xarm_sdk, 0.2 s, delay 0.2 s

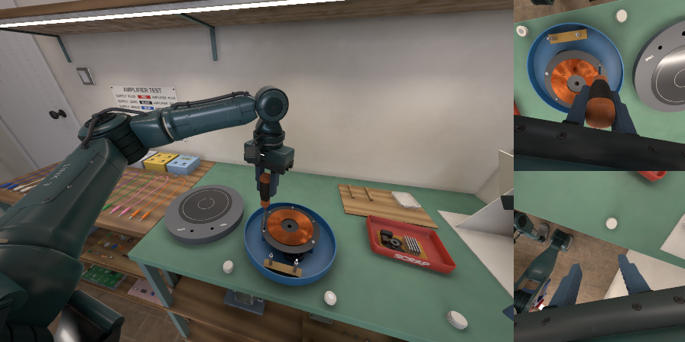R 367 -310 174, -1 -1 -100, 64 -77 0, 54. L 460 136 212, 0 1 -100, 29 96 1, 29. Base. Camera 114 32 480, 80 30 -51, 35 -94 0
right.set_servo_cartesian([367.5, -310.1, 174.1, -179.9, 0.7, 39.5])
right.set_gripper_position(417)
left.set_servo_cartesian([460.0, 136.0, 212.1, 179.6, -0.2, 163.0])
left.set_gripper_position(223)
base.move(0.0, 0.0, 0.0)

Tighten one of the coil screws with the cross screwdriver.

right.set_servo_cartesian([367.3, -309.9, 174.6, -180.0, 0.7, 39.5])
left.set_servo_cartesian([460.0, 137.7, 215.8, 179.6, 0.3, 210.9])
left.set_gripper_position(0)
base.move(0.1, 0.0, 0.0)
